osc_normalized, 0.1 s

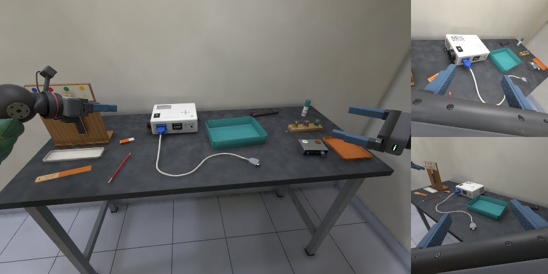R 553 -428 274, 79 59 -14, 61 -76 22, 110. L 736 249 263, 68 -62 -39, -61 -77 17, 85. Camera 152 -6 531, 82 -9 -57, -11 -99 0

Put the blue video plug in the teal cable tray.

[0.000, 0.000, 0.000, 0.000, 0.000, 0.000, -1.00, 0.076, -0.091, -0.085, 0.034, 0.042, 0.074, -0.47]
